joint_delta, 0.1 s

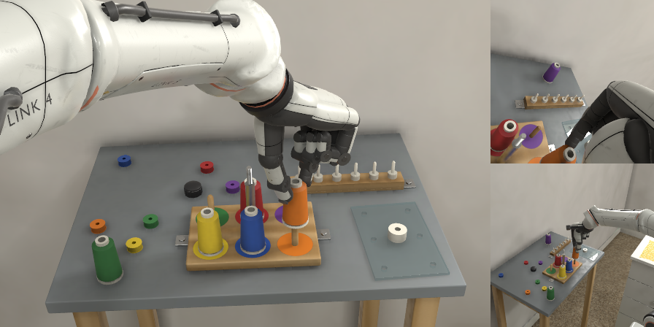R joints 21 3 108 -31 40 23, 606 -231 132, 1 -1 -100, 77 -64 2, 12, tips 22 42 177, 22 88 178, 9 64 89, -14 61 79, -31 59 72. Torso joints 342. Camera -87 -207 627, 83 6 -55, 4 -100 -5

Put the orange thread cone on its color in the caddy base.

R501502500500498501488t501515496i502485496m500500500r500500499l501500500
